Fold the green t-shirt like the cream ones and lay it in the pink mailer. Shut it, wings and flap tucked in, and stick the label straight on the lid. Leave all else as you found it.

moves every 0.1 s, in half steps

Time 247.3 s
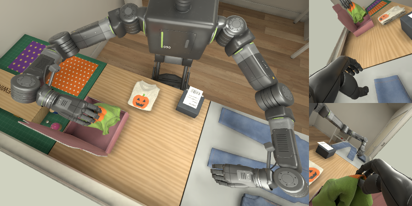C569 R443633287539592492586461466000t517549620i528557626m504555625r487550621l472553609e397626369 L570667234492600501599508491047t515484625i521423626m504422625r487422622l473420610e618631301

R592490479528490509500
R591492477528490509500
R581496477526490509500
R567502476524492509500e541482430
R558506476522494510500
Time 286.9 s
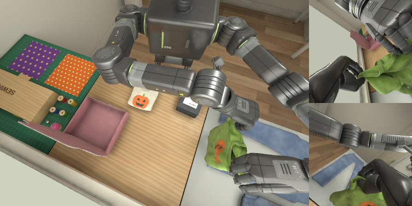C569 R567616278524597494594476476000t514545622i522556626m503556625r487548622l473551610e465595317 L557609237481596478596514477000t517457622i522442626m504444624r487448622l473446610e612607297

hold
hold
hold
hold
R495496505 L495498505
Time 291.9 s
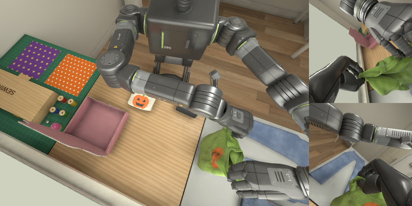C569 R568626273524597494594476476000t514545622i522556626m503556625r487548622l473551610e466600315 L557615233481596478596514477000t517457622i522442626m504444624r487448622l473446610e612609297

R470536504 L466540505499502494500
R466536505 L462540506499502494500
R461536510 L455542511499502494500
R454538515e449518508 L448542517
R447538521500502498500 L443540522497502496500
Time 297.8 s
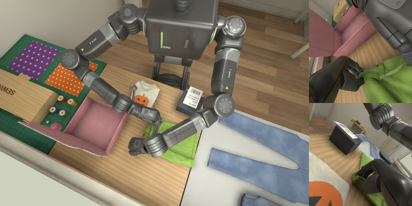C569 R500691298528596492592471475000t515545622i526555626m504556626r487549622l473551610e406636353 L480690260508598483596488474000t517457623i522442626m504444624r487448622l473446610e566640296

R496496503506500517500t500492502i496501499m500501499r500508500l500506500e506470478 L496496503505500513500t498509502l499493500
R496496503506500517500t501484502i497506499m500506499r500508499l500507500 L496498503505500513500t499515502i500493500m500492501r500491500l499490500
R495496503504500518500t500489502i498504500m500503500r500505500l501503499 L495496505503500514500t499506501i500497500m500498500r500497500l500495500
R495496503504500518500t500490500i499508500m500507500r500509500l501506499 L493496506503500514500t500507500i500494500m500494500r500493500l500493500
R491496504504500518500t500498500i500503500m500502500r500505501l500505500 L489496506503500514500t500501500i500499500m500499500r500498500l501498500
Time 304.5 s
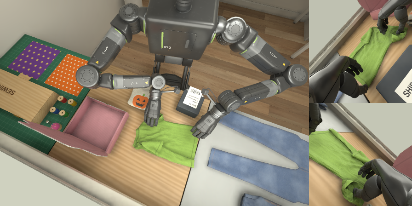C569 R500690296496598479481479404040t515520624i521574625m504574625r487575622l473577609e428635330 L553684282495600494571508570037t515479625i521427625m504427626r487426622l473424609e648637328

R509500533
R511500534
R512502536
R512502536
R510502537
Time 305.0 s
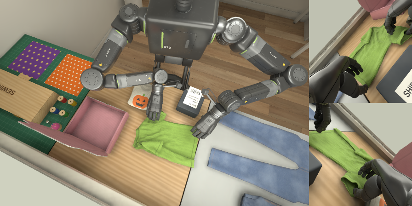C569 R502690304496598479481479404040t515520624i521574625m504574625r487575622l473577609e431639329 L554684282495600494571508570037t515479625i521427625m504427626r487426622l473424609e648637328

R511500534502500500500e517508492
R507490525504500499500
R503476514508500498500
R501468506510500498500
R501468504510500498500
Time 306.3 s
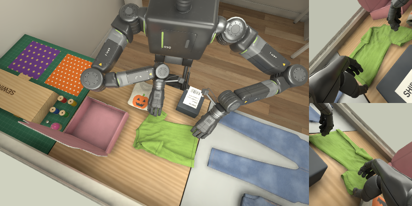C569 R504684308497599486481486403040t515520624i521574625m504574625r487575622l473577609e432637328 L553684282495600494571508570037t515479625i521427625m504427626r487426622l473424609e648637328

hold
hold
hold
R502510502504502499500 L498508502
R507520503506504499500 L498520502
R509526502506506499500 L497528505
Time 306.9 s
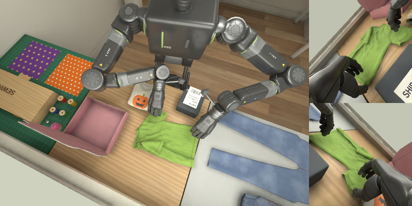C569 R505686309497599488480488403040t515520624i521574625m504574625r487575622l473577609e433638328 L553686282495600494571508570037t515479625i521427625m504427626r487426622l473424609e648638328

R511526502506506499500e515514495 L497528505
R511528502505504497500 L497526505
R509526502505504497500t500502500i500498500m500498500r500498500l500498500 L498524502t500499500r500502500l500502500
R505516503t500505499m500499500 L498516502t500494499i500503500m500502500
R500506500500502500500t500503500m500499500r500498500 L498506500t500497500m500503500r500502500
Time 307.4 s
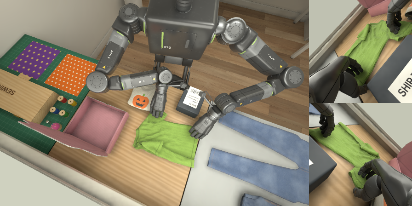C569 R507693309499600493476492403037t514521624i521573625m504573625r488573622l473575609e436642327 L553692283495600494571508570036t515479625i521428625m504427626r487428622l473426609e647641328

Rt501503500r500497500l500497500 Lt500495499m500501499r500505500l500505500
R497502496498500500500t501511498i500495499m500498499r500495500l500495500 L498504498498500502500t501487498i500505499m500503499r500506500l500506500
R497502496496500501500t502522495i499489498m500494499 L497504496496498503500t502479495i500509498m500505499
Rt503524493i499488497m500493499r500497500l500497500 Lt502480495i500509498m500505499
R498498498496500501500t503527489i499484496m500490498r500497500l500497500 L498500498t503475490i499514496m500508498r500503500l500503500
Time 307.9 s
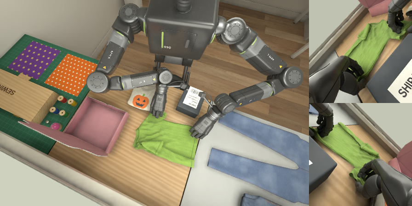C569 R507693308498600491475491404010t516540620i520563623m504568624r488568622l472570609e436642327 L553693282494600493570509571010t516461621i521437624m504433624r487434622l473432609e647641329

Rt502519491i500487496m500491498r500495500l500495500 L498498500498500502500t502481492i499512496m500508498r500504500l500504500
R498496500496500501500t501512495i500490497r500495500l500495500 L498498500496500503500t501488495r500504500l500504500
R498498500t501510496i500489497m500496500r500495500l500495500 L500498500496498503500t501491497i500509498m500504500r500504500l500504500
R498498498496500501500t501509497m500497500r500496500l500496500 Lt501492497r500504500l500504500
Rt501509496i500487496m500496499r500496500l500496500 L498498498t501491496i500511497m500503499
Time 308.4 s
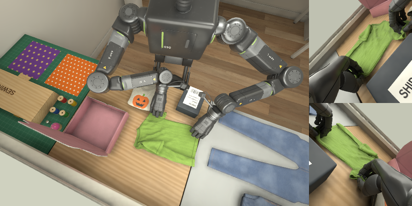C569 R507693308498599489475489404000t517548618i521562624m504560623r488562622l472564609e436642327 L553693282492599492570512571000t517453619i521439624m504440623r487439622l473437609e647642329

R498498500498500500500t501510496m500496499r500497500l500497500 L498498498498500500500t501491497m500504500r500503500l500503500
R498498500498500500500t501511495i499486495m500496499r500497500l500497500 L498498498498498502500t501489495i499512496m500504499
R498498500496500501500t501513494i499485495m501496499 L498498500496498503500t501488495i499513496m500504499r500502500l500502500
R498498498t501515493i499483495m501496499 L498498500t501484492i499516495m500505498r500502500l500502500
Rt502517491i499482493m500495498r500499500 Lt502482491i499517494m500505498
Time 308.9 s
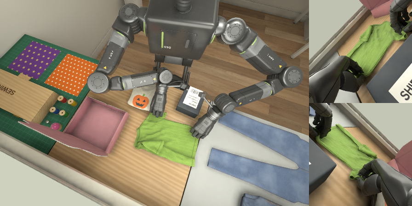C569 R507693307497599487476486404000t517548619i521561625m504557623r488557622l472559609e437642327 L552693281491599490569514571000t517453620i521440625m504443623r487443622l473441609e648642330

R498500498498500500500t502519490i499481493m500494498r500498500l500498500 L498498498498500502500t502480490i499518493m501506498r500502500l500502500
R498500498496500501500i499480492 Lt502479489i499519493m501506498
Rr500498500 L500500498498498502500t502478488i499520492r500502500l500502500
R498498500t502520489i499479492m500495498l500499500 L500500500498498500500m500507498
Rr500499500 Lt503477488i499521492r500502500l500502500
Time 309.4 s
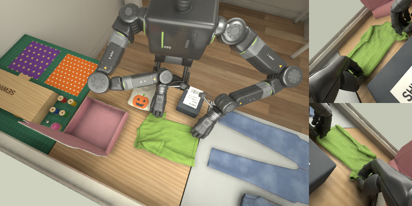C569 R507693306496599485476484404000t517549619i521561625m504555623r488555622l472557609e437642327 L552693280489599489568516572000t517453620i520440625m504445624r487446622l473444609e648642330

Rm501494498r500499500l500499500 Lm500507497
Rt502520489i498478492m501494498r500499500l501498500 Lt503477487
Rr500499500 L498500502t503476487i500522491m501507497r500501500l500501500
Rt502521488i498478491r500499500 Lr500501500
Rt502522488i498478491m500494497r500498500l500499500
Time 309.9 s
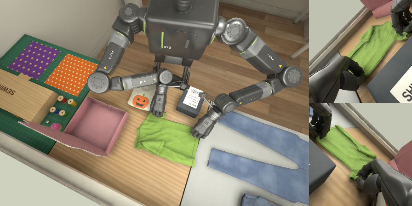C569 R507693306496599485476484404000t518549620i523560626m504554624r488553622l473555609e437642327 L552693280489599488568516572000t518452621i522440626m504446624r487448622l473446609e648642330

Li498523491m500507497r500501500l500501500
Lt502476486
Rt502522488l500499500 Lm500507497r500501500
Ri498477490m501493497 Lt502478487i490518492m501508496r500502500l500501500
hold
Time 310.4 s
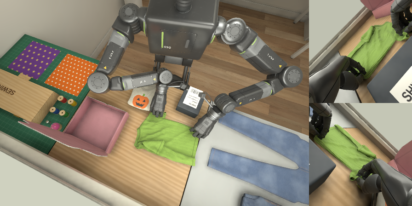C569 R507693306496599485476484404000t518550620i524560626m504554624r488552622l472554609e437642327 L552693280489599488568516572000t515448619i526444625m503446624r487450622l473447609e648642330

R496498501 Li492517492l500501500
Ri494478491r500499500 Li496521491
Rt502521488
hold
Ri502475490m501492497l500499500
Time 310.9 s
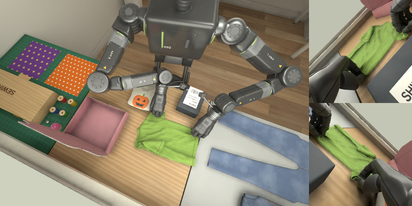C569 R506693306496599485476484404000t516550620i516562627m504555624r488551622l472554609e436642327 L552693280489599488568516572000t517449619i516438627m503446624r487450622l473448609e648642330

R498496502 L498498500
R498476498504500499500 L498488498504498497500
R496456493508500498500e493470493 L497476496505496495500
R495450485508498498500e487462495 L495470495507496493500
R492458481508498498500t502522487e484466499 L494474493507496493500m501508496
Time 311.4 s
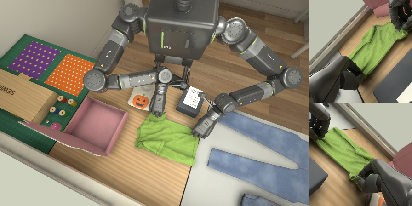C569 R506686304497599489476489403000t517551620i518562627m504554624r488551622l472553609e435638326 L552689280493599492567511574000t517449619i516438627m503446624r487450622l473448609e647641328

R490464480508498498500e482472502 L494478493505494495500
R490468480505498497500 L494482493505494495500
R495478487504498497500 L495486497
hold
Lt502479488
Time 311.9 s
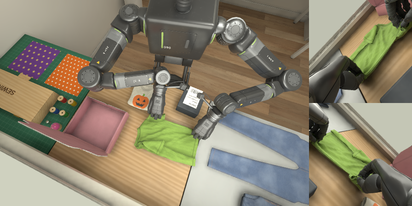C569 R505681301499600493477493403000t517551620i518562627m504554624r488551622l472553609e432633327 L551686278496600494565507576000t517449620i516438627m503447624r487450622l473448609e644641325

hold
hold
hold
hold
hold
R498498502
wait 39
R495488487502498500500 L499494494502498498500
R494478469506496499500 L500488488505494497500
R491472457508496498500 L498484482505492495500
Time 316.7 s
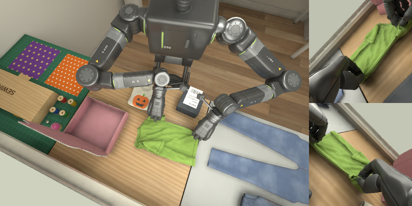C569 R504679297499600495479495402000t517551620i518562627m504554624r488551622l472553609e431632327 L552685277497600497563505578000t517448620i516438627m503447624r487450622l473448609e643641324

R491474457508494498500 L498486482507492494500
R489480455508494498500 L496490480507492494500
R485488456508492498500 L494492481507492494500
R485492454510492498500e487482507 L492494481507492494500
R485496454510492498500 L492496483507492494500
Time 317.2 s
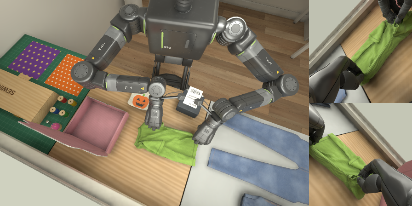C569 R502675286501600503485503401000t517551620i518562627m504554624r488551622l472553609e428628328 L551684272502600503558497582000t517448620i516438627m503447624r487450622l473448609e639641318

R485502454510492498500 L492500483509492494500
R485512456510492498500 L492504483509492492500
R485516456510492498500 L492506483509492492500
R485518456510494498500 L492506483507492494500
R485530454510492500500 L492512481509492494500
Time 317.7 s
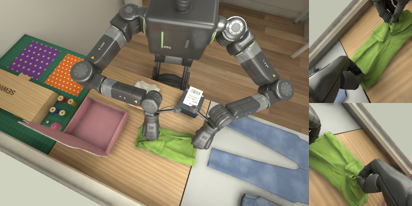C569 R498679275502599512491512401000t517551620i518562627m504554624r488551622l472553609e428628329 L549686267506599510552488585000t517448620i516438627m503448624r487450622l473448609e633642313

R485540454512490500500 L491518477511492494500
R488544460512492500500 L492522479511492494500
R490536471510494498500 L493520485509494494500
R495522487r500499500 L497512495
R498508498502498500500
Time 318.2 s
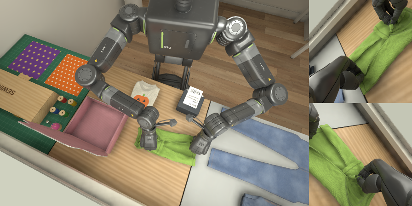C569 R496688267501598521496521402000t517551620i518562627m504554624r488551622l472553609e431631327 L548690264510598518547479586000t518448620i516438627m503448624r487450622l473448609e626644309

hold
hold
hold
R498498498494500501500t502519490i502476491r500501500 L500496498496500503500t501482490i504524491m501505497r500499500
R497496496488500500500t500506497i502483494m500498498r500504500l500503500e494496501 L499496496491500506500t500495497i504519493m501501499r500496500l499497500e511496504
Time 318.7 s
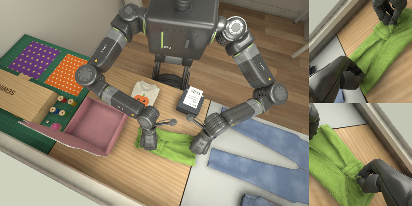C569 R496688267501598519497519402000t519551620i523562627m504552624r488551622l472553609e431631327 L548690263509598516547481586000t520448620i519438627m504450623r487450622l473448609e627644310

R497496495484500501500t497488504i501495498m500506501r500510500l500507500 L499496494487500507500t497513503i503505497m500492501r500489500l499492500
R495496495484500501500t496485505m500505502r500507500 L497496495485500507500t495515505i501505499m500492503r500493500l499493500
R495498497484500501500t496477505i498502498m500512502r500508500l500506500 L497496495485500507500t494522505i501498499m500487503r500492500l500492500
R497498496484500499500t498486503i499501500m500505501r500503500l500504500 L497498496485500507500t497514503i501498500m500495501
R496496493484500499500t500490500i500507500m500507500r500507500l500507500 L497498495486500509500t499511500i500492499m500492500r500492500l500492500
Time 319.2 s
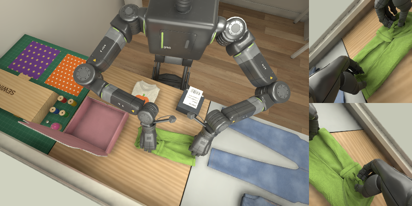C569 R495687265500600505497505400017t514530625i521561625m504563626r488561622l472562609e428632329 L547690261503600504548495588017t515470625i521439625m504437626r487438622l472437609e630644312

R494496491482500500500t501499500i500502501m500501500r500503500l500504500 L496496493486500509500t500500499i500499500m500500499r500498500l500498500
R494496489482502500500t501496499i500507500m500506500r500507500l500508500 L498494488484498509500t501503499i500494500m500495500r500494500l500494500
R496498489482500500500t500499500i500502500m500501500r500502500l500503500 L496496489484500509500t500501500i500498500m500498500r500497500l500497500
R496496489482500502500t500494500i500507500m500506500r500507500l500508500 L496498491484500509500t500507500i500492500m500492500r500492500l500491500
R494496489482500502500t500498500i500501500m500501500r500502500l500502500 L496496489483500508500t500502500i500498500m500498500r500498500l500497500
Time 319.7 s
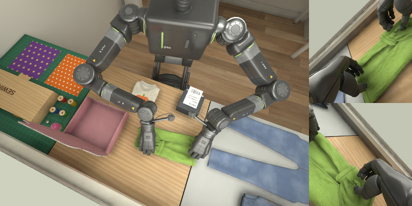C569 R494687261500599490496490401028t515525625i521569626m504568626r488569622l472571610e426634331 L546690258495599491547510587030t515475624i521431625m504430625r487430622l472428609e633646315

R492494483484500501500t500494500i500506500m500507500r500506500l500507500 L495496485485500507500t500506500i500494500m500494500r500494500l500494500
R491496475486500501500t500499500i500501500m500501500r500501500l500501500e498500502 L492494479487500507500t500502500i500498500m500498500r500498500l500498500
R490496471488500500500t500495500i500505500m500505500r500504500l500504500 L491494475491500506500t500504500i500496500m500496500r500496500l500496500
R490492471490500500500t500497500 L490490473493500504500
R492478481496496499500 L492476479496504501500
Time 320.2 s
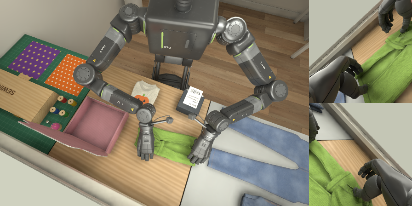C569 R492686254499598480497480402039t515520624i521574626m504574626r487574622l472576610e426635331 L545688252491598483547520586038t515480624i521426625m504426625r487425622l472423609e632648316

R494462489500490500500r500501500 L495458485500510500500
R497450496504488499500 L496446489502512500500
R496452503504486499500 L494446489504514497500t500501500
R490458520504478501500 L478456492503522495500
R479466537504470501500e455468532 L462466493501532494500i500499500
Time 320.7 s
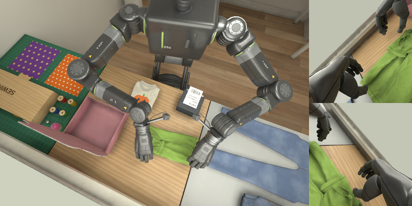C569 R491676256501598483510483402040t515520624i521574626m504574626r487574622l472576610e423629332 L542678249490599486559517579039t515480624i521426625m504426625r487425622l472423609e631642312

R473472548504464501500e445468542 L452472495501538494500
R472474551504464501500e448470545 L450472496501538494500m500499500r500499500e465476466
R472474553504464501500 L450470496501538494500
R474472552504464501500 L450470494501538494500t500501500l500499500
R474472552504464501500 L450472496501538494500
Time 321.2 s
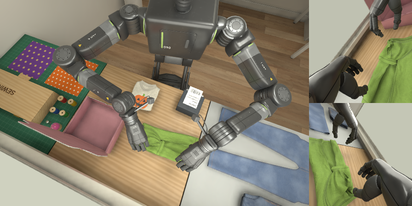C569 R485670266505599486536486408040t515520624i521574626m504574626r487574622l472576610e410622343 L531672247492599489580513559041t515481624i521425625m504425625r487424622l472423609e622637304

R475474550504464501500 L450474496499538494500
R481482545504464501500 L449480502499536494500
R486494542502466502500 L451488508497532495500i500499500
R489500537502466502500 L449494512497530495500
R489502537502466502500 L449496512497530496500
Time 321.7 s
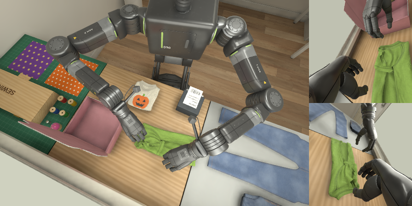C569 R480668278507599491564488424040t515520624i521574626m504574626r487574622l472576610e404619353 L517668248494599490595508531042t514481624i521425625m504425625r487424622l472422609e610635298

R489500537502466502500 L447496513497532496500
R490502539502468502500 L449496512497530496500t501501500m500499500r500499500l500499500
R490500539502468502500 L449494512497530495500
R490502539502466502500 L449494512497530495500t500501500
R491500537500466502500e491500516 L449494512499530496500
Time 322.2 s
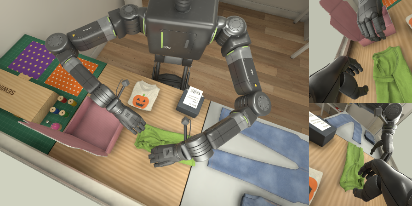C569 R477668287508600494582490444040t515520624i521574626m504574626r487574622l472576610e400620358 L505668251496599490600505505043t515482624i521424625m504424625r487424622l473422609e597634294

R491502535500468502500 L451496512499528496500
R495500524500480502500 L469496508500518498500
L489496506498508498500
L502496502e500492500
L504498501
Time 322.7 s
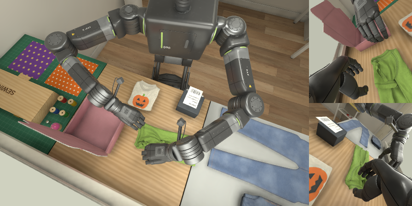C569 R476668291508600496588491454040t515520624i521574626m504574626r487574622l472576610e399620360 L499667252496599489600503494043t515482624i521424625m504424625r487424622l473421609e589633293

hold
hold
hold
hold
R504496499 L504498501
L506498499
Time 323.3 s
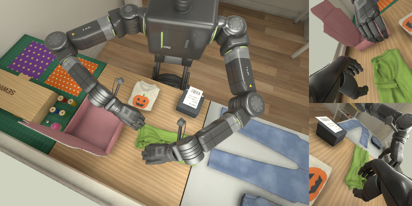C569 R476669291508600496588491454040t515520624i521574626m504574626r487574622l472576610e400619360 L499667252496599489600503494043t515482624i521424625m504424625r487424622l473421609e590632293

hold
hold
hold
R508506500500496500500 L477504517500508500500i500499500
R512516500500492502500i500499500m500499500 L453512530500514498500
R516524499500490502500 L434520538497518496500
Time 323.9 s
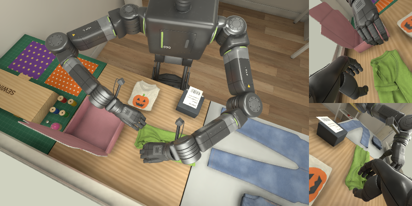C569 R477669290508600496589491456040t515520624i521574626m504574626r487574622l472576610e400620359 L497668253496599490600503491043t515482624i521424625m504424625r487424622l473421609e586633293

R514524497500492502500 L434520536497516496500t500501500r500499500l500499500
R516524499500492502500 L436520537497516496500
R516524497500492502500 L440520537497516496500
R518532496500492502500 L453530528499514496500
R518540496500492500500 L463542520499510496500
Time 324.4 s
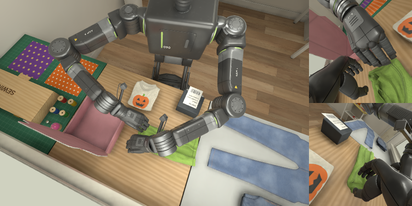C569 R480676289507600497592493462039t515520624i521573626m504574626r487574622l472576610e403623355 L481674261498599488597499478044t515483624i521424625m504424625r487423622l473421610e572635294

R520546496500492500500 L472550514501508496500e461512508
R515544495500492500500 L474548511501508496500
R512536498 L486538509
R506528499 L493532507500502498500
R504524501 L503528504
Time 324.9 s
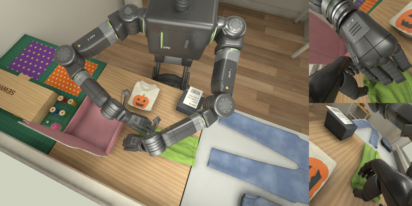C569 R483687288507600498594493467039t515520624i521573626m504574626r487574622l472576610e405629351 L475686264501599489596496472044t515483624i521424625m504424625r487423622l473421610e565638296

R502524502e504506497 L503528504
R500524500 L502528502498500498500
R500522500t500502500i500498500m500498500r500498500l500498500 L503526504t500498500i500502500m500502500r500502500l500501500
R502514502t500505499i500497499m500498499r500493500l500493500 L503516504t500495500m500501500r500507500l500507500
R502504502500500498500t500502500i500497500m500497500r500498500l500499500 Lt500498500m500502500r500503500l500501500
